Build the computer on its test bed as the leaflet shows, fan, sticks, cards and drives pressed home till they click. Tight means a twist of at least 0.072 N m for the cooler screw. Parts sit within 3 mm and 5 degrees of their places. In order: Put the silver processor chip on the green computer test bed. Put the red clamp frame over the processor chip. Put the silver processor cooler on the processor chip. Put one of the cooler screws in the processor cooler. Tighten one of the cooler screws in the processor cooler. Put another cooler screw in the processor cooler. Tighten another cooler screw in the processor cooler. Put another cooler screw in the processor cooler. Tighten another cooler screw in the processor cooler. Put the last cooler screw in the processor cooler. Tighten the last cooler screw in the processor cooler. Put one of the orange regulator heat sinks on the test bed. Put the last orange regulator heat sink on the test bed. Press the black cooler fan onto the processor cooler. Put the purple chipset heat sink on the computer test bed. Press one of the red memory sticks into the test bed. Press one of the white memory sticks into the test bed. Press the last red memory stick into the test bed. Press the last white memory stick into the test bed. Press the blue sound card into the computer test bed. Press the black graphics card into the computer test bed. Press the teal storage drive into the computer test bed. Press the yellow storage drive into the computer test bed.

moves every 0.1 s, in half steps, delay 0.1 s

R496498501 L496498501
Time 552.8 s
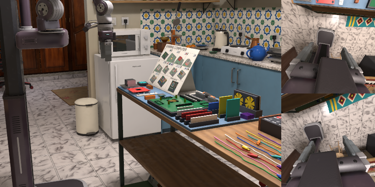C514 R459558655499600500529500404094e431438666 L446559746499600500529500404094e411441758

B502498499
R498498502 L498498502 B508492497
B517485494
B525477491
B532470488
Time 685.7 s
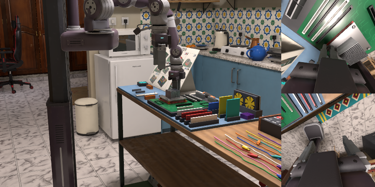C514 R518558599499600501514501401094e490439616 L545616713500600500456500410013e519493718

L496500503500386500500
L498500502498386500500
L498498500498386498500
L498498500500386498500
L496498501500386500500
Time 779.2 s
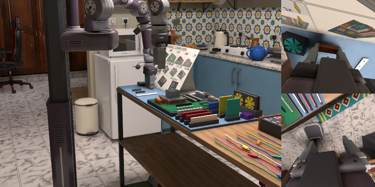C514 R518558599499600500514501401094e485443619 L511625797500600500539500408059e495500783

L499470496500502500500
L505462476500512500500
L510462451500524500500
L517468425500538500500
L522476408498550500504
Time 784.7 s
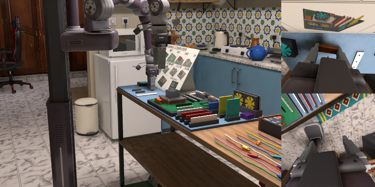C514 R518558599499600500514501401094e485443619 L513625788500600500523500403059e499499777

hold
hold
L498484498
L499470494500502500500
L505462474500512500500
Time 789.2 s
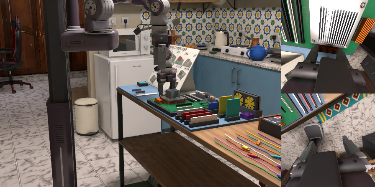C514 R518558599499600501514501401094e485443619 L532619713500600500408500461059e514493717

L500498498
hold
L502498500
L502498502
hold
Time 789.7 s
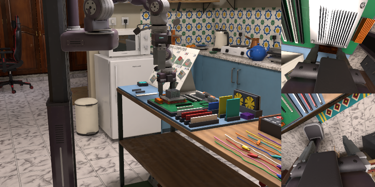C514 R518558599499600501514501401094e485443619 L532619713500600500408500461059e514493717

L498498502
L498500502
L498502500
L498504500
L498504500
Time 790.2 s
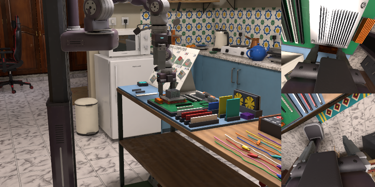C514 R518558599499600501514501401094e485443619 L532619713500600500408500461059e514494717

hold
hold
L498502500500500500511
hold
hold
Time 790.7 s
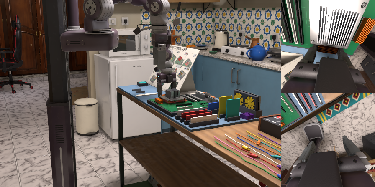C514 R518558599499600501514501401094e485443619 L532620713500600500408500461070e514494717

hold
hold
hold
L498478500
L497458505500498500500
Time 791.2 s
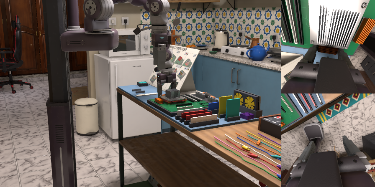C514 R518558599499600501514501401094e485443619 L532620713500600500408500461070e514494717

L489456529500490500500
L481464555500480500512
L474476581500472500500
L468488596500466500500
L466498603500464502500
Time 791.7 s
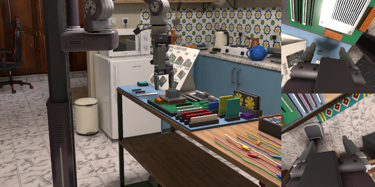C514 R518558599499600501514501401094e485443619 L528610726501600500416501446082e513484726

L468500602500462502500
L467500600500462500500
Re502500500 L468500602500462500500e468502586
L468500602500464500500
L468498602500464500500
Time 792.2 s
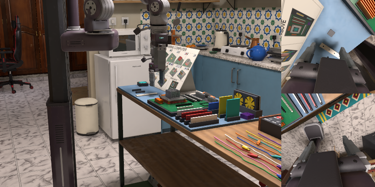C514 R518558599499600501514501401094e485442619 L520611753500600500439500421082e510484748

L468498602500462500500
L468500602500462500500
L468502602500464500500
L468500602502464500500
L466498603502462502500
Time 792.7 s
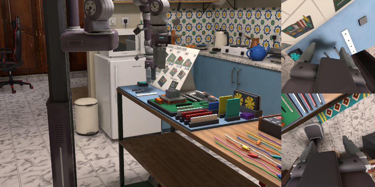C514 R518558599499600501514501401094e485443619 L512611780500600499469499405082e500484770

L465500601502462502500
L468500602502464500500
L466500603502464500500
L465498601500462502500
L468498596500464502500
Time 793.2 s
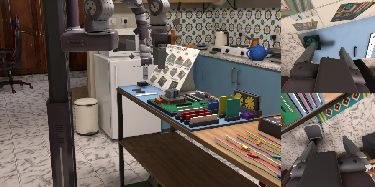C514 R518558599499600501514501401094e485443619 L504611807501600500503500400082e488487786

L472498583502470500500
L479498566502476500500
L487498537502486502500
hold
hold
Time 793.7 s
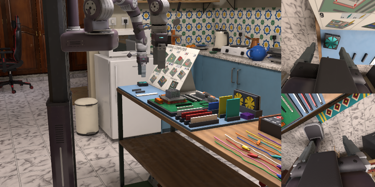C514 R518558599499600500514500401094e486443619 L499611824500600500524500403082e481492795

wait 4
L500498498
hold
hold
hold
L500518490
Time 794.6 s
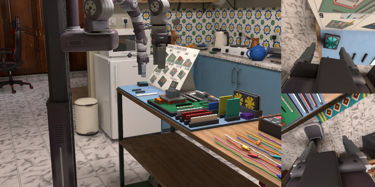C514 R518558599499600500514500401094e486443619 L499611823500600500524500403082e481492795

L505536483
L505544483500500498500
L504542487
L501538494
L500532498
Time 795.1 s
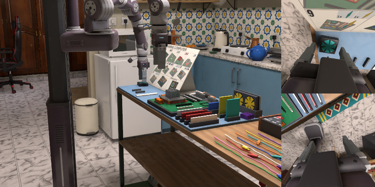C514 R518558599499600500514501401094e486443619 L500620820500600500524500403082e482500794

L498520498
hold
hold
L498496498502500500460
L498498498502500500460
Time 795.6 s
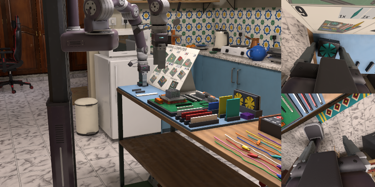C514 R518558599499600500514500401094e486443619 L500625820500600500524500403082e482505794

L498498498500500500460
L498498498500500500490
L500498498500500500490
L500498498500500500490
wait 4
L498484498
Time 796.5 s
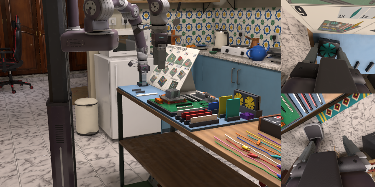C514 R518558599499600500514501401094e486443619 L500625820500600500524500403062e482505794

L499470494500498500500
L507460472500490500500
L516456448500480500500
L521462424500470500500
L526472409498464500500
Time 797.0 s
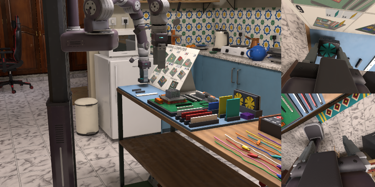C514 R518558599499600500514500401094e486443619 L503616813500600501534501406062e485496791

L530478404498462498500
L530482404498462498500
L530484404498462498500
L531484402498462498500
L529482402498462500500
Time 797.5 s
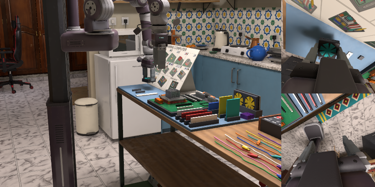C514 R518558599499600500514500401094e486443619 L511611787500600501565500424062e495486778

L529482402498460500500
L529484402498460498500
L530484404500462498500
L532482404500462500500
L532482404498462500500
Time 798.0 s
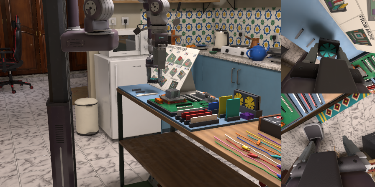C514 R518558599499600500514500401094e485442619 L518607762500600501587500452062e505481759

L529484402498462498500
Re502500500 L529484400498462498500e510490418
L531482402498462500500
L529482402498460500500
L530482404498460498500
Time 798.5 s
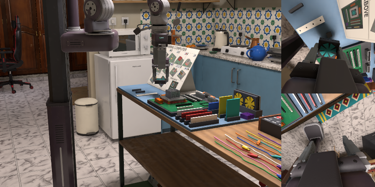C514 R518558599499600500514500401094e486442619 L527603736500600501599501485062e509477737

L530482404498462498500
L530482404498462500500
L530484404498462500500
L530488404498462500500
L528494409498462498500
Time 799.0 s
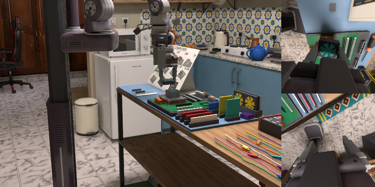C514 R518558599499600500514501401094e486442619 L534599711500600501598500521062e509476718

L522510428500470498500
L515524452500480498500
L506520478
L503508493
L500500500498500500500
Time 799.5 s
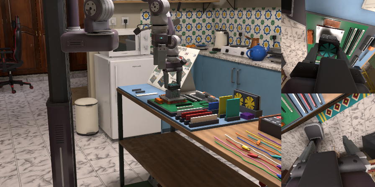C514 R518558599499600501514501401094e486442619 L539602697500600501592500539062e509482708

hold
hold
hold
hold
L497498505
hold
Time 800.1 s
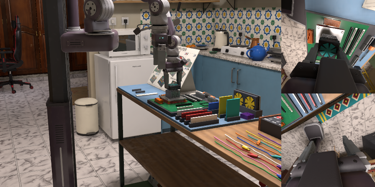C514 R518558599499600501514501401094e486442619 L539602697500600500592500539062e509482708

L499498504
hold
hold
hold
L496504501500498500500
L498508502500496498500
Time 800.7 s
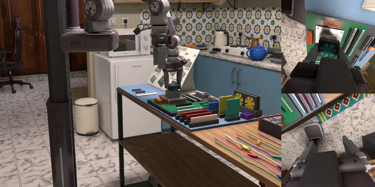C514 R518558599499600501514501401094e486442619 L539602697500600500592500540062e509482708

L498508502
L498506502
L498506500
L498506500
L498504502
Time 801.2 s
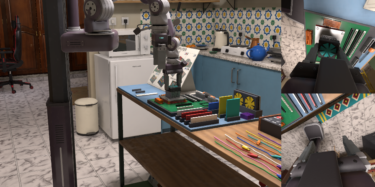C514 R518558599499600501514501401094e486442619 L539605697500600500591500541062e510484708

hold
hold
L498506500
L498514500
L498520500
L498526502
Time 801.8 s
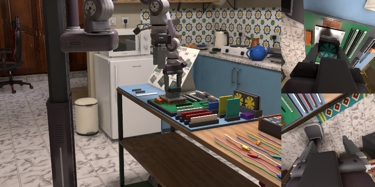C514 R518558599500600501514501401094e486442619 L539606697500600500591500541062e510485708

L496528503
L498526502
L498520502
L498514502
L498508502
